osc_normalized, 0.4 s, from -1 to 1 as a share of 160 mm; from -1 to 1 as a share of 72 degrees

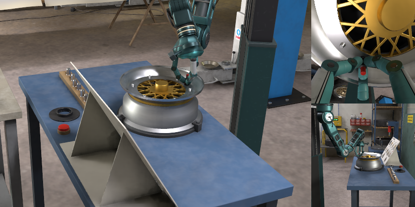R 173 390 126, -4 -8 -100, 41 -91 6, 5, tips 0 -10 151, 9 5 150, -11 6 152. Base. Camera 264 2001 813, 1 -90 -44, -100 -3 4

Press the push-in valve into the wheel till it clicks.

[0.004, 0.015, 0.065, 0.013, -0.002, 0.000, 0.51, 0.000, 0.000, 0.000, 0.000, 0.000, 0.000, 0.000, 0.000, 0.000, 0.000, 0.000, 0.000]
